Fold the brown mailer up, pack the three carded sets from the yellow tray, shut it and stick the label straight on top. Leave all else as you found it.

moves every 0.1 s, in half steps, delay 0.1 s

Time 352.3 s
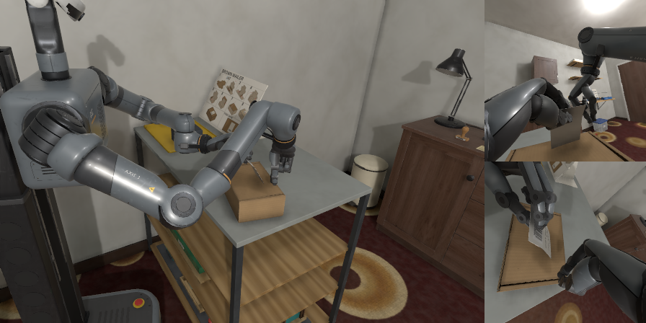C527 R527620462491596474530528591000t515537623i523547624m506544569r487541562e467602397 L506610479573547450436572475000t517459624i524445624m506445624r487459562e399604567

L526502509504500501500
L523502508504500501500
L514500504
Ri500502500
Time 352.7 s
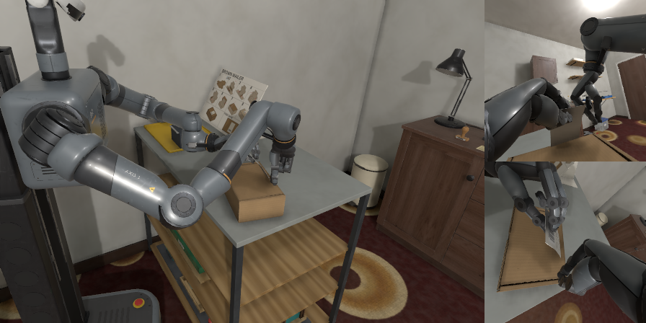C527 R527620462491596474530528591000t515537623i523547624m506544569r487541562e467602397 L511610480572549451435573477000t517459624i524445624m506445624r487459562e402602567

Rt501503499
hold
hold
Ri500502500
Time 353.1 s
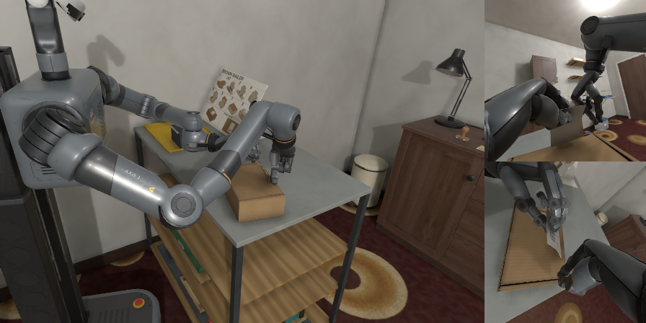C527 R527620461491596474530528591000t515537623i523547624m506544569r487541562e467602397 L511610480572549451435573477000t517459624i524445624m506445624r487459562e402602567

Ri500502500 L499504498
Ri500502500 L495512497
Ri500502500 L491518496
Ri500502500 L486520496
Ri500502500 L484520494
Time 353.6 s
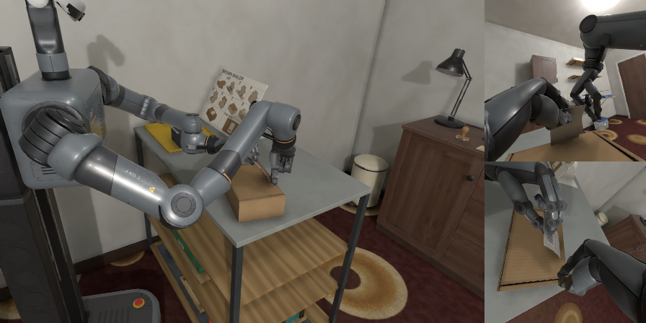C527 R527620461491596474530528591000t515537623i523547624m506544569r487541562e467602397 L509613480572549451435573477000t517459624i524445624m506445624r487459562e400604567

Ri500502500 L484518494
Ri500502500 L484520496499500502500
Ri500502500 L486522496498500507500
R495504518i500502500 L491524496497500511500
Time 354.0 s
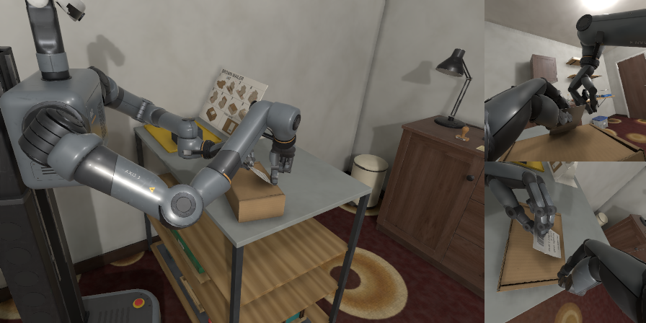C527 R527620461491596474530527591000t515537623i523547624m506544569r487541562e467602397 L506617479571550451434571476000t517459624i524445624m506445624r487459562e398606566

R485512550i500502500 L493524498494500516500
R479516571500498500500i500502500 L494524500495500518500
R479518577i500502500 L494524500495500518500e517476510
R483518565i500502500 L496518501496500514500e522468510
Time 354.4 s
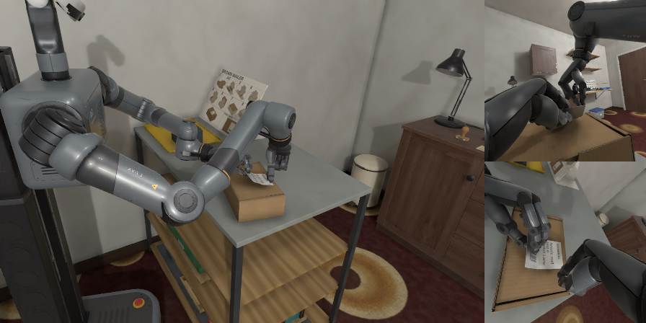C527 R524623473491596474529528592000t515537623i523547624m506544569r487541562e467603405 L504623478565556449426562474000t517459624i524445624m506445624r487459562e400603568

R489518543 L498508501498500507500e514478506
R492518523 L500502500
R495524512
R498526507
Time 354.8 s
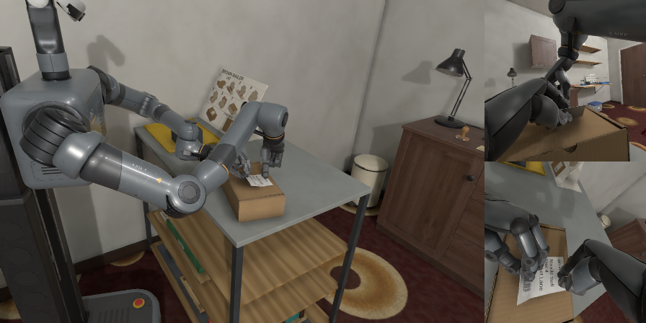C527 R522627481491596474529528592000t515537623i523547624m506544569r487541562e466603408 L504625478562558448423558473000t517459624i524445624m506445624r487459562e402600568

R499524502
R500518500
R499518496
Ri501505501
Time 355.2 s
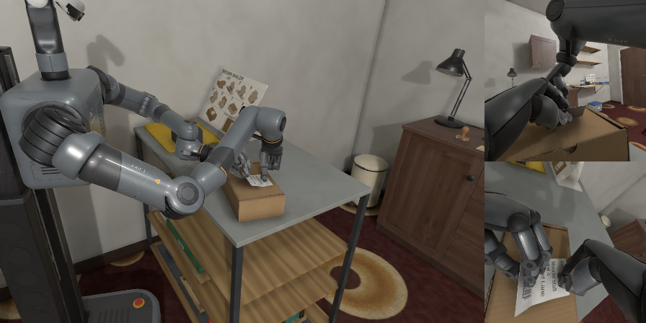C527 R522630483492596474529527592000t515535623i523544623m506544569r487541562e465604409 L504625478563558448423558473000t517460624i524445624m506445624r487459562e402600568

hold
Rt501504498i501506501 Lt499497499i500501500
hold
Ri501506501
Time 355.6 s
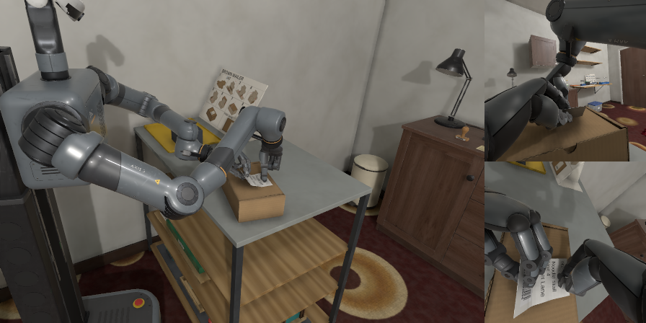C527 R521630483492596475529527592000t514535623i523544623m506544569r487541562e465604409 L504625478563558448423558473000t516459624i524445624m506445624r487459562e402600568

Rt501504499i501507501 Lt500499500i500501500m500501500
Lt501500500i500500499m500501500
Lt500501500i500499500m500499500
Lt500502500i500498500m500498500
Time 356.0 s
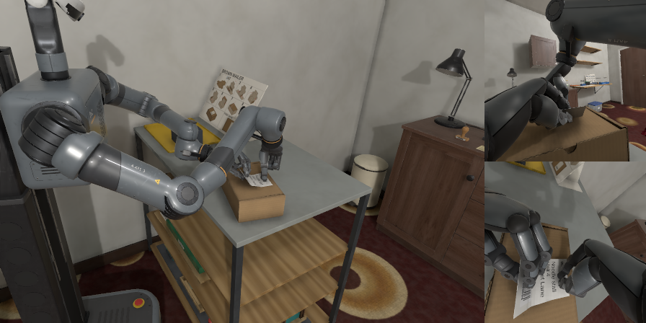C527 R521630483492596475529527592000t515536622i523546622m506544569r487541562e465604409 L504625478563558448423558473000t517460624i524445624m506445624r487459562e402600568

Lt500503500i500497500m500497500
Lt500503500i500497500m500496500
Ri500504502 Lt500511499i501492500m500492500r500500502
Lt500511499m500494500r500501503
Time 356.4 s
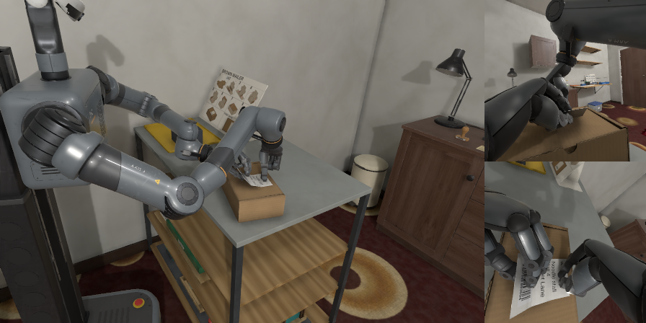C527 R521630483492596475529527592000t515537622i524547622m506544569r487541562e465604409 L504625478563558448423558473006t517463624i525442624m506441624r487459562e402600568

Lt500510499i500496500r500501503
Lt500507499r500501503
L493500498t501505500i500500501r500500502
L486502496t500499500
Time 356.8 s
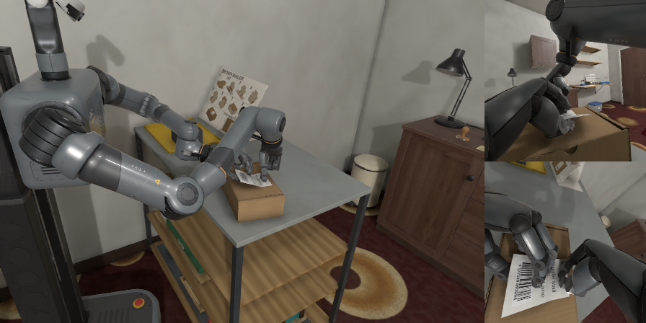C527 R521630483492596474529527592000t515537622i523546622m506544569r487541562e465604409 L503625478563558448423558473022t517474623i525436624m506436624r487460566e401600569

L483502492t500496501
L481500493
Rt500502499 L477502492
L470502490
